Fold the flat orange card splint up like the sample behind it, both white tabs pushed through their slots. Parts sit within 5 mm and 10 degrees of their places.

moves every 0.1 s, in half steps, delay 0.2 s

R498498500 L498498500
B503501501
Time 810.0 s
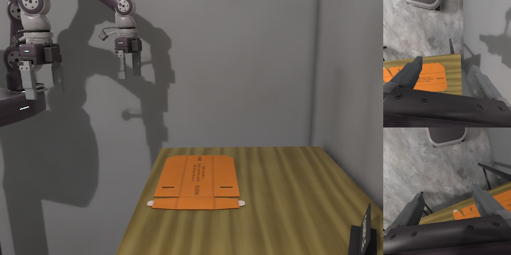C514 R400538493499600500534501594094e343442486 L442537574499600500534501594094e382445573

B512504505
B525508510
B537511515
B546514519
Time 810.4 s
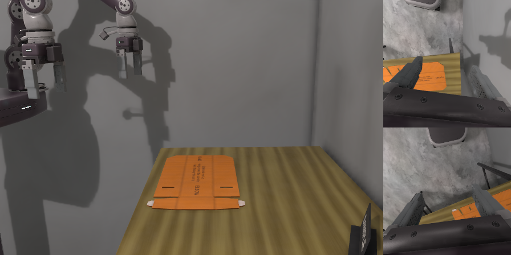C514 R404537494500600500532500595094e349442486 L445536576500600500533500595094e387445573

B553517521
R500500500 B558519523
B560519524
B560519524
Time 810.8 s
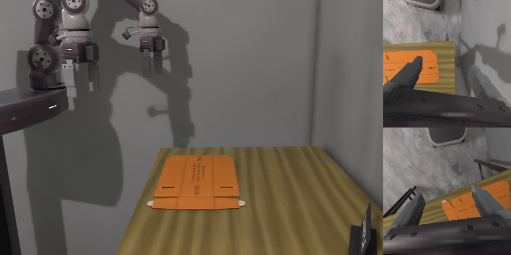C514 R431538499499600500526500596094e375442487 L467536582499600500527500596094e408445577

B557518523
B551516521
B542513518
B532510513
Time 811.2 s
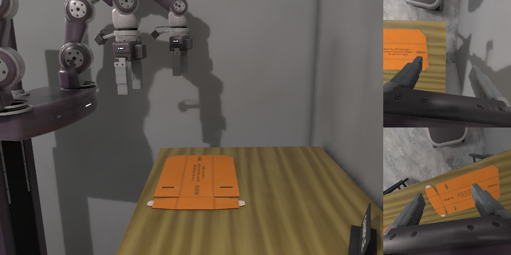C514 R460538506499600500520501598094e404442491 L490537592498600500520501598094e430445582

B521507508
B510503504
hold
hold
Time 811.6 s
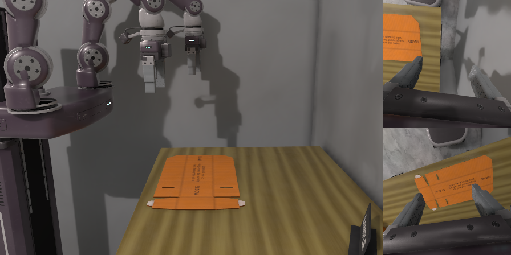C514 R471538510499600499517501599094e415442492 L499537597499600499517501599094e439445584

hold
hold
hold
hold
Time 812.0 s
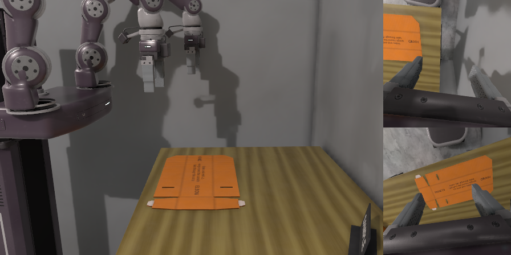C514 R470538509499600500517501599094e416442492 L498536596499600500517501599094e439445584

hold
hold
R497522478500474500492 L495520452500498500500
R496546456498450498484 L497544406500496500500
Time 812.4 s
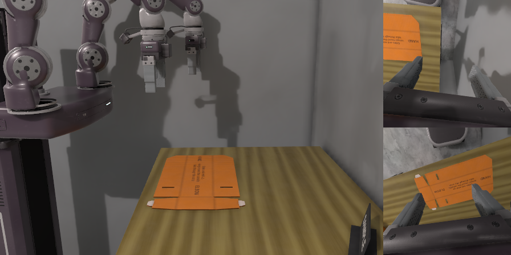C514 R471538509499600500517501599094e416442492 L498536596499600500517501599094e439445584

R497554444498440498500 L498552388500496500500
R497552444498440498492 L496550388500496498500
R495552448498440498500 L494550388500496498500
R493552450498440498491 L494550390498496498500
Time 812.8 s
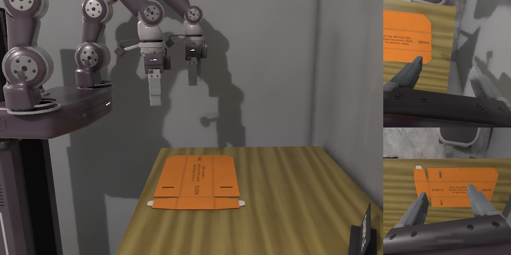C514 R470549499500600499475501597070e420444490 L498547575499600501514499599094e444447577

R495552450498440498500 L494552390498496498500
R495554448498440498492 L494552388498496498500
R495554448498440496500 L494552390498494500500
R493552448498440496492 L496550390
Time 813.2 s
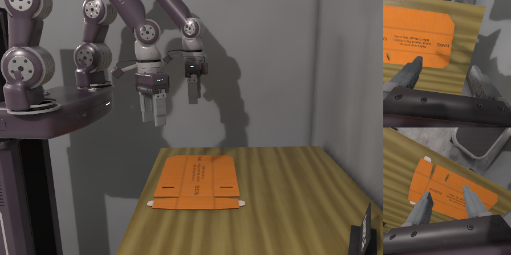C514 R470561488501600499435501576053e427448487 L498559551500600502511498599094e450453565

R495556448496440498500 L494554390498496498500
R495562448496440498495 L494558394498496498500
R495578452498442498500 L495572406496496500500
R498594454498446498500 L496586418496496500500
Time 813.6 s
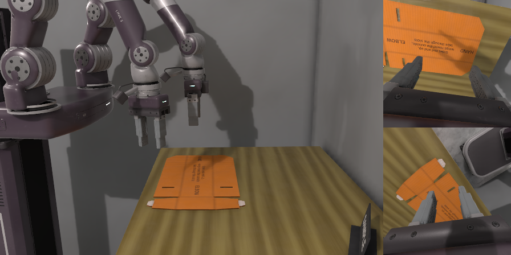C514 R469576476503600500406503534040e436454481 L497573525500600502507498600094e456462551

R498606464498456498500 L499600434
R497602474498470498500 L497598452498498498500
R495564486498484498500 L497562474
R496520496 L498520492
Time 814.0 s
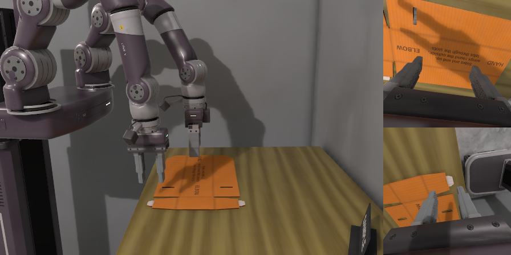C514 R469596469503600501400503507040e450471473 L497591513499600502505498600094e463479538

hold
R498498504498500498500
hold
hold
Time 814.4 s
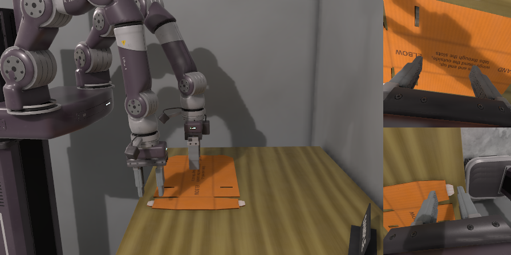C514 R468599469504600500400504505040e451473472 L497594512500600501505499600094e463481537

R502516502 L504530506
R504532504500500502500 L509558510
R504534504 L508556508500502500500
R502526502 L504540504
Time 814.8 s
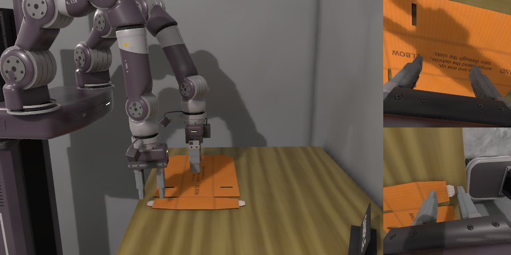C514 R469604469503600500400503505040e453477472 L498602513500600501505499600094e466486536

R498516500 L498526502
R498516500500500500493 L496518502
R502516500 L496522502
R502516500 L496524502
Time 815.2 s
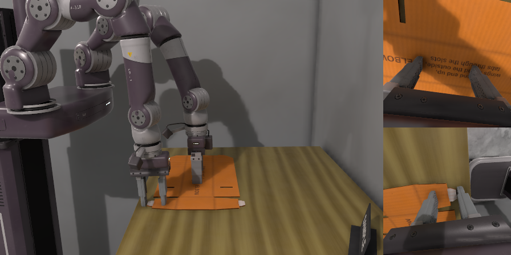C514 R470606469504600499400504505037e455480472 L499606513501600500506499600093e467491535

L496526502
R502516500502500502493
hold
hold
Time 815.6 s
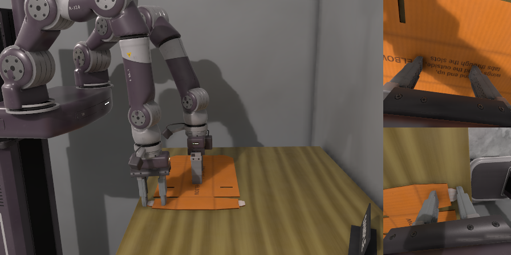C514 R470606469504600500400504505037e454480472 L499606513501600500506499600093e468491535

R504514502500500508500
R504514502501500514504 L496524502502500500500
R504514502503500518500 L496524502504500500500
R504514502503500518500
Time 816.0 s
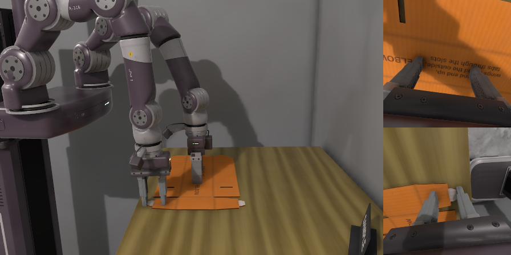C514 R470605469499600500400499505037e456480472 L499606513501600501506499600093e467491535

R504512502501500520500
R506512502501500520500
R506512502503500518500
R506512502503500514504
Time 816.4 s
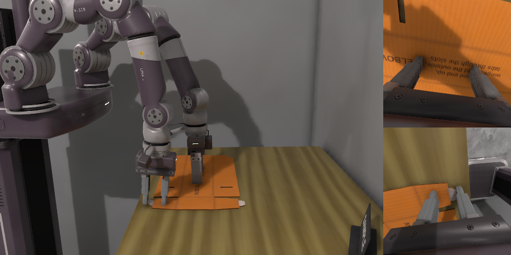C514 R470605469485599500401485505036e458482473 L499606513501600501506499600093e467491535

R502510502502500496500
R498510502501500478510
R496512500499500472504
R498514500499500472500
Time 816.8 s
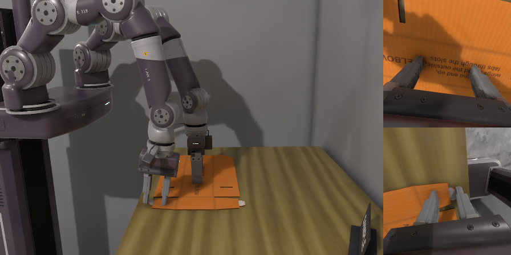C514 R470605469490599501401490504039e457481472 L499606513501600501506499600093e467491535

R504516500501500482500
R502518500502500496493
R504516500e551508487
R504516500500500504493e561504487
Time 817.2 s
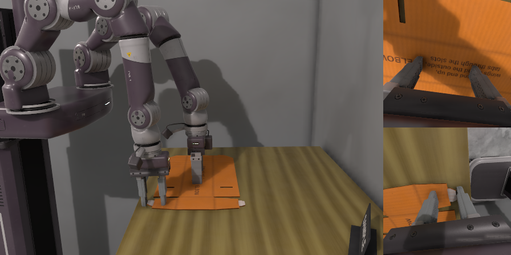C514 R470606469505600500400505505037e453480472 L499606513501600501506499600093e467491535

Re556506489
Re544508490
Re542510490
Re542508490
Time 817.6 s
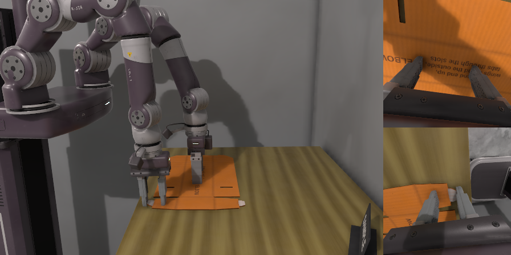C514 R470606469504600500400504505036e456480472 L499606513501600501506499600093e467491535

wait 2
R504516502
R506514502503500512500
R506512502503500522500
R508510502503500526500
R508510502501500524500
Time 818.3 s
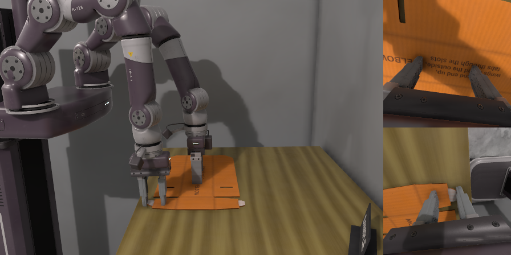C514 R470605469498600500400498504036e458480472 L499606513501600501506499600093e467491535

R510508501501500522504
R510508501503502518504
R510508501503502510490
R510506501502500500495
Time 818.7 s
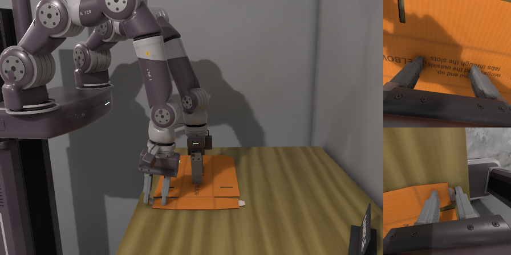C514 R471604469478598501403478505031e461483472 L499606513501600501506499600093e467491535

R510502499499500490500
R512496499499500484500
R518496499499500478500
R516500499499500478500
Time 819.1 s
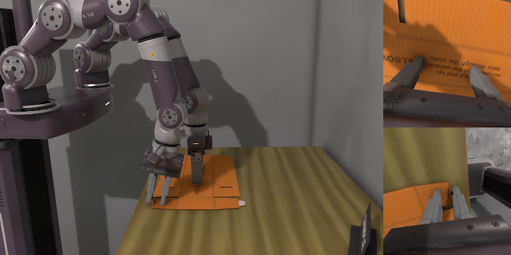C514 R472604469482598501402482505027e460482473 L499606513501600501506499600093e467491535

R516504499499500476500
R516508499501500476500
R510514499501500482500
R506516498499500488500
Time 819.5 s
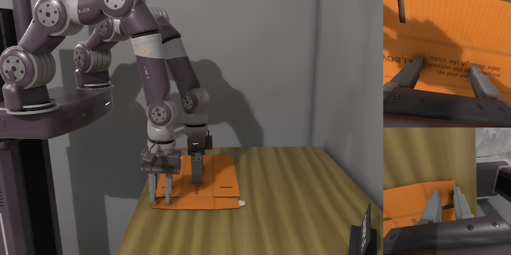C514 R475604469499600501400499505027e458480472 L499606513500600501506499600093e467491535

R504514498
hold
R504516498
hold
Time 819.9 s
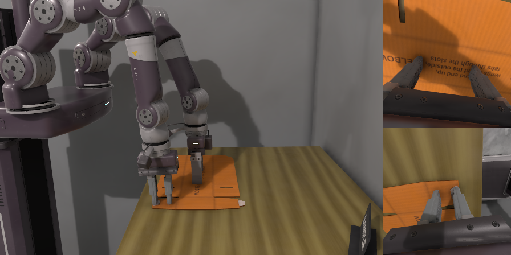C514 R475605469504600500400504505027e457480472 L499606513501600501506499600093e467491535

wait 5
R508510498
R518482497
R536452496500500500503
R564456497500500504500
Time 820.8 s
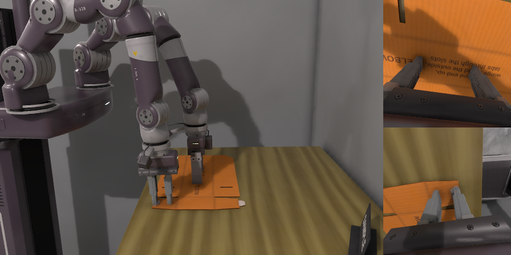C514 R475605469504600501400504505026e457479472 L499606513501600501506499600093e467491535

R588480495500500506505
R600492495500500506500
R602494493500500506503
R600494493500500506500
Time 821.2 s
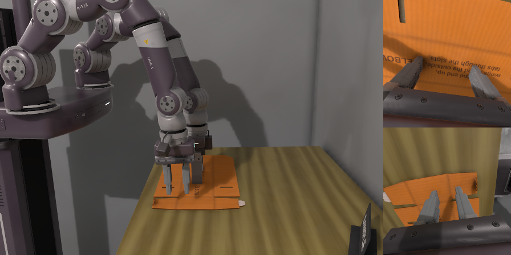C514 R491597468501600500400501505034e460479474 L499606513500600501506499600093e467491535

R600494495500500504503
R600494495500500504500
R594496495500500504500
R558498495500500502500
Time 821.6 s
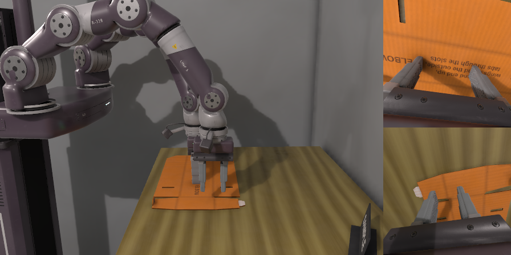C514 R513596467496600501400496505040e468491474 L499606513500600501506499600093e467491535

R520500497
hold
hold
R500534500
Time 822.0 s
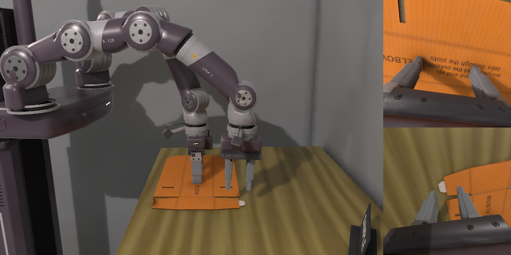C514 R523595466494600501400494505040e470498474 L499606513500600501506499600093e467491535

R502564498
R502558498
R500536500
R500524500
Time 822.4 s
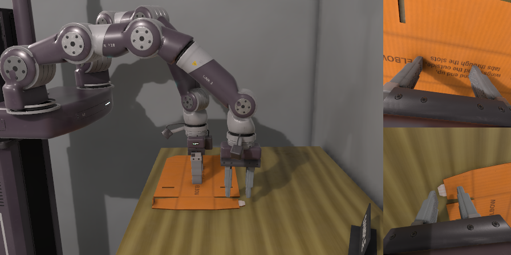C514 R523605466494600501400494505040e472506474 L499606513500600501506499600093e467491535

R498522500500500500493
R496524500
R494524500
R496526500500502498493
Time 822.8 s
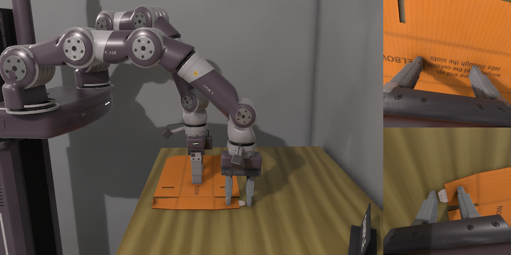C514 R523606466494600500400494505037e472508474 L499606513501600501506499600093e467491535

hold
hold
hold
hold
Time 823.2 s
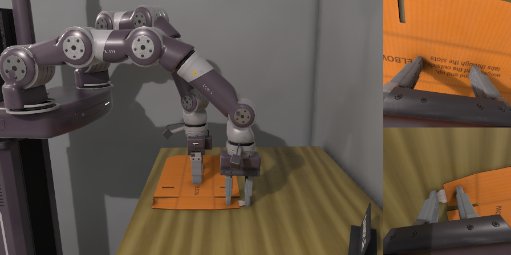C514 R523606466494600500400494505036e472507474 L499606513501600501506499600093e467491535

hold
R496524500500500494500
R496522500499500486500
R496522500499500484500
R496522500499500484500
R496522500499500484500
